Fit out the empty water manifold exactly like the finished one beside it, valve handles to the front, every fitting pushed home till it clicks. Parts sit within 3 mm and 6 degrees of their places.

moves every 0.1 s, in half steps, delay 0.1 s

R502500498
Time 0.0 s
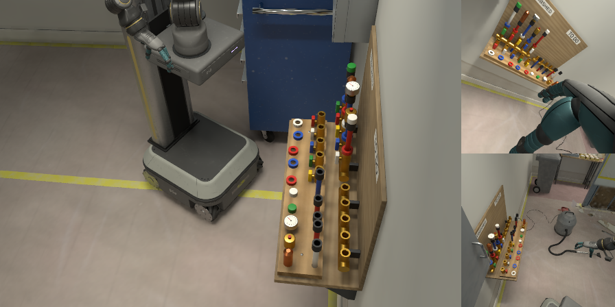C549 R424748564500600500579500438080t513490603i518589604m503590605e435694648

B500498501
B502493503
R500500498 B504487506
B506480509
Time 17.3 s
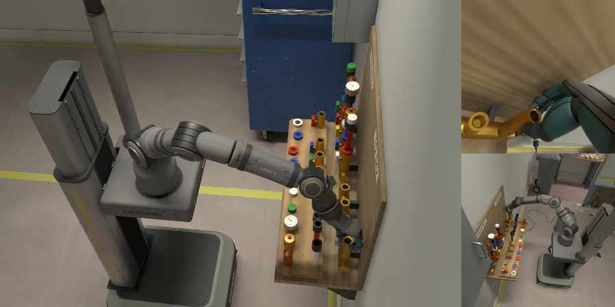C549 R554794426503600497578496438021t513521605i520555606m506554605e457729463

R500486500500498500500t500498500i500502499m500503500
R498478500t500498500i500503500m500503500
R494472503498494498500t500493500i500509500m500508500
R485472508499492496500i500509500m500509500
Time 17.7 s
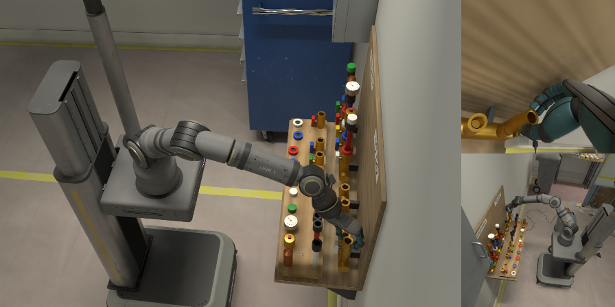C549 R554791426503600497579495439028t513518605i520559606m506558605e456728463

R476480517499492496500m500508500
R471490523498494498500
R475502519
R482512512500498500500
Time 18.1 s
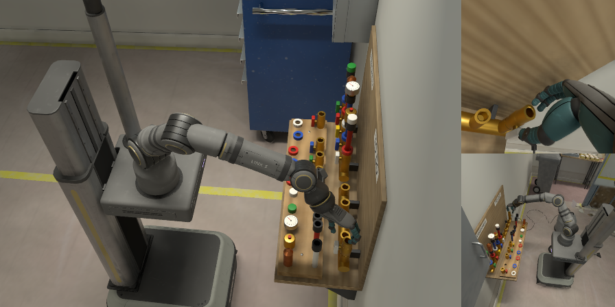C549 R549788429506600495581493442040t513513605i520566606m506566605e451723465

R491520505
R496526501
R500530502
R498536502
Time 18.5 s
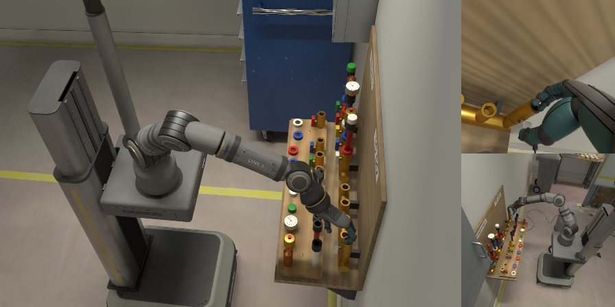C549 R548791430507600495582492443040t513513605i520566606m506565604e451722466

R500536502
Rm499501503
Ri501501500
Rm499501505
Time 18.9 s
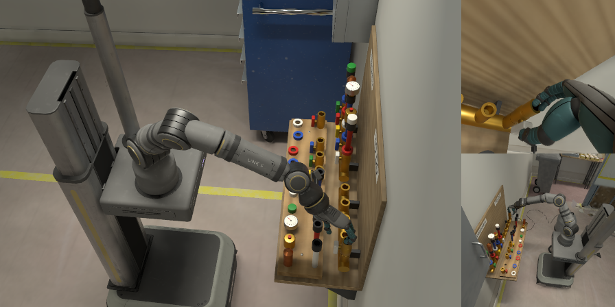C549 R548791430508599494581490443039t513513605i519565605m505565602e451722466

hold
hold
R500536502i502503500m500503506
R500540502
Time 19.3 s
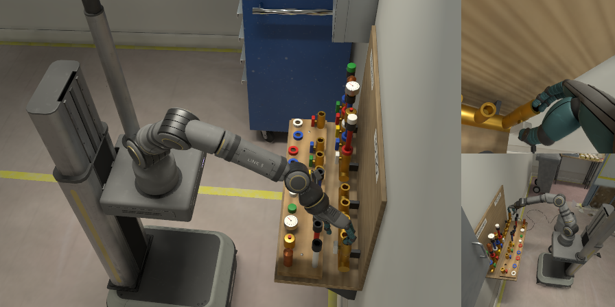C549 R548791429508599493581489443038t513513605i519564605m505564603e451722466

Rm500504506
Ri502503500m500504506
hold
Ri503503500m500505506
Ri503503500
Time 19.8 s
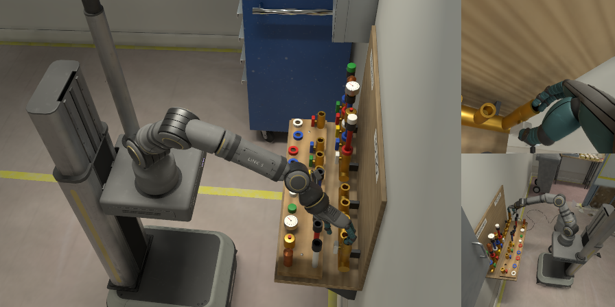C549 R548791429509599492581488443039t513513605i520565605m506564604e451722467

R498538502i503504500m499506506
R498528502m499507507
R500516502i503504500
R500508500
R500500500i499499500
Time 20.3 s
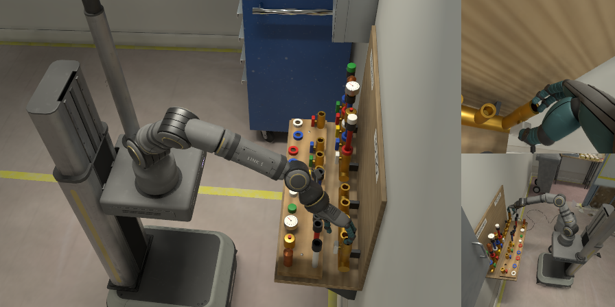C549 R548790430508599493582490443041t513513605i522569605m505564608e451722467

R501490508i498498500m500508502
R501482524
R500480561m501506499
R496484596m501497496
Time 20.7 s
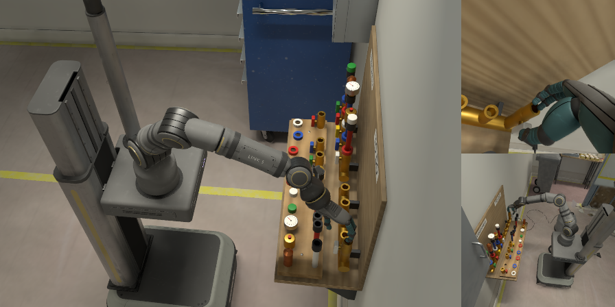C549 R548788434506600496582493443044t513512605i520567605m505572609e450720468

R495492622m501495496e489466553
R494498632m500495497e491470555
R493502636e493476554
R493506636
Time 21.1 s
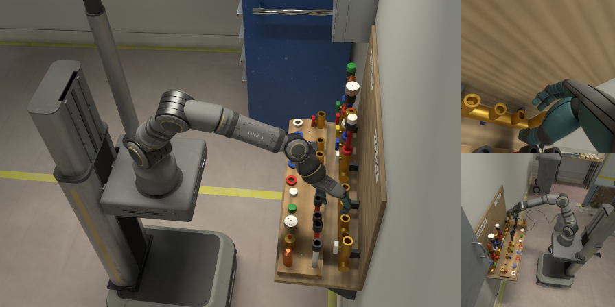C549 R547787457506600496582493443041t513512605i520567605m505567605e448715478

R493506636
R495508636
R495506636
R497508637
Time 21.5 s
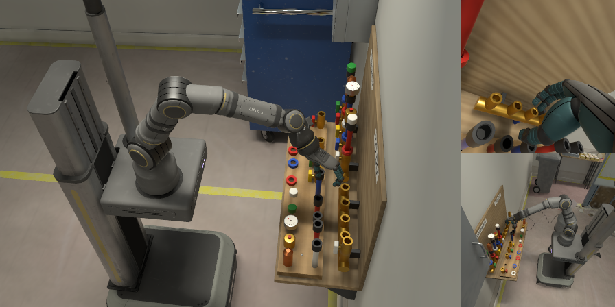C549 R546788481506600496582493443041t513512605i520567605m505566605e448713487

R497508635
R499510635
R501514635e537518529
R503520633
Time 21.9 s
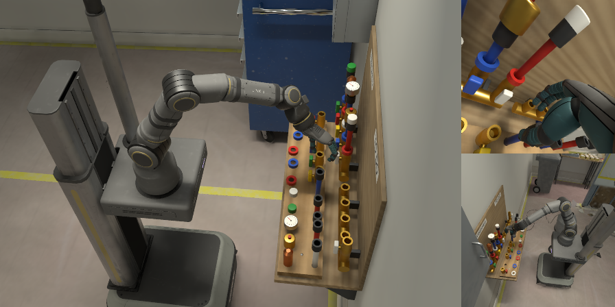C549 R546790505506600496582493443041t513512605i520567605m505566605e453714493

R508532630
R513548623
R515570605
R516584581
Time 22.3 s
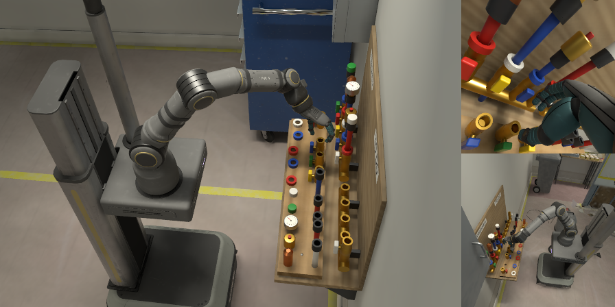C549 R548797527505600496582493443041t513512605i520567605m505566605e463722500

R512582548
R507566523
R503540506
R500518500
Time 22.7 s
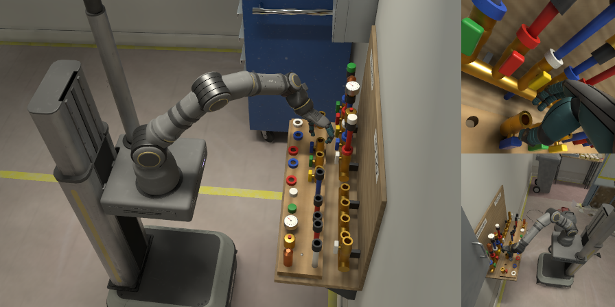C549 R549810534506600496582493443041t513512605i520567605m505566605e469728505

hold
hold
hold
R500508498t500503500i500497500m500497500
R500518498t500505500i500495500m500495500
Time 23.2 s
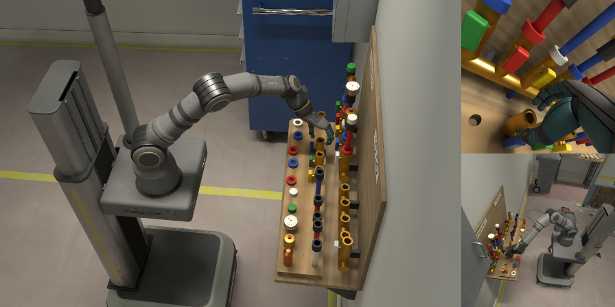C549 R549811534506600496582493443041t513513605i520566605m505566605e469729505

R500520498m500495500
R500514498t500505500i500495500m500495500
Rt500505500i500495500m500495500
Rt500505500i500495500m500495500
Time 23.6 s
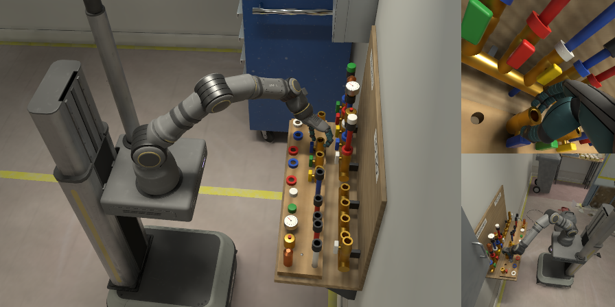C549 R549814534506600496582493443029t513518605i520560605m505560605e470730506

Rt500505500i500495500m500495500
Rt500506500i500495500m500495500
Rt500505500i500495500m500495500
Rt500503499i499499500m500499499
R500500500t500508497i499497499m500497498
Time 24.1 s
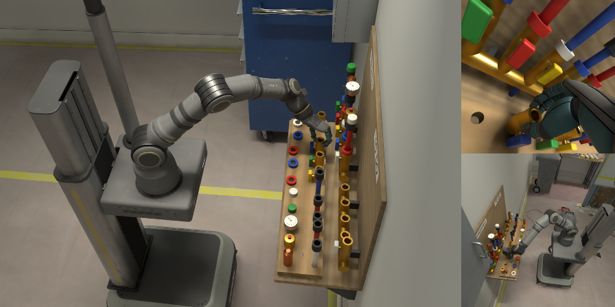C549 R549814533506600496582493443020t513522605i521556606m505555606e470730506

R500498500t501514495i499495498m500495497
R500480498t501515496i499493498m500494498
R500458498m500493498e491488489
R501432494
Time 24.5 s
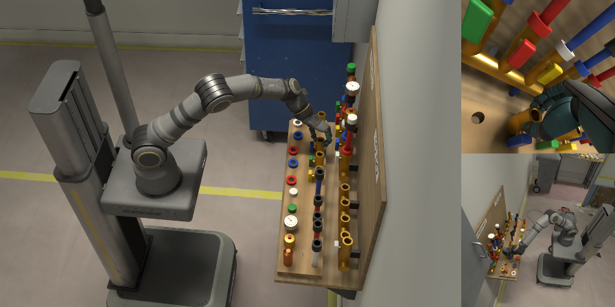C549 R549812534506600496582493443019t513524604i520556605m505555605e469729505

R499414490
R501394474i499493498
R501386456
R501390430
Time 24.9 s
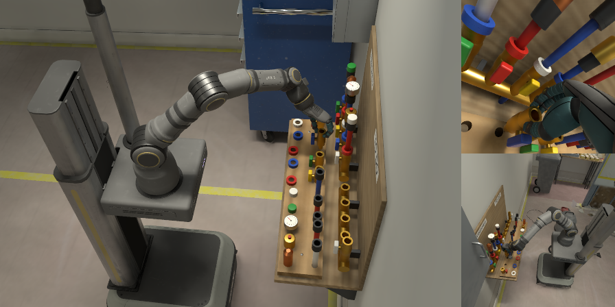C549 R550797531506600496582493443019t513524605i520556605m506554605e464723501

R499404411
R499422393
R501438381
R500454373
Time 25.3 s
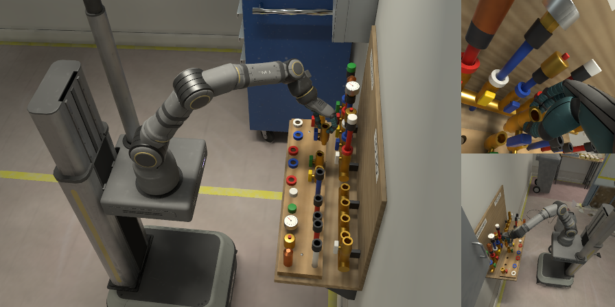C549 R550781515506600496582493443019t513524605i520556605m506554605e455716495

R500466371e465482461
R501476367e470488462
R501484367500502500500e478492463
R503490365
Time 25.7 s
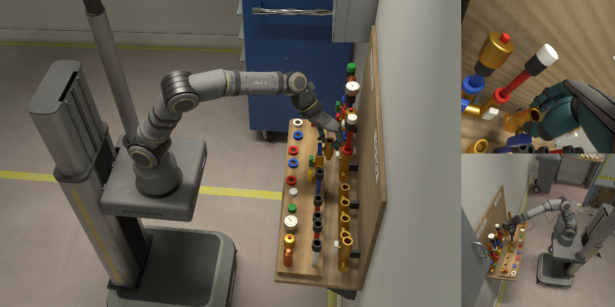C549 R550775493506600496582493443019t513524605i520556605m506554605e449713488

R505494366
R507500366
R507504366
R510512368
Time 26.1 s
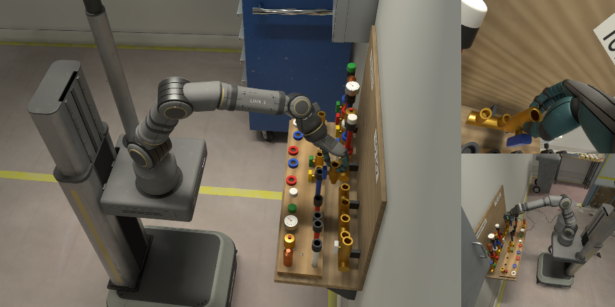C549 R551775469505600496581493442019t513524605i520556605m506554605e448714482

R514518369
R521534380
R523546396
R519554430e527538459
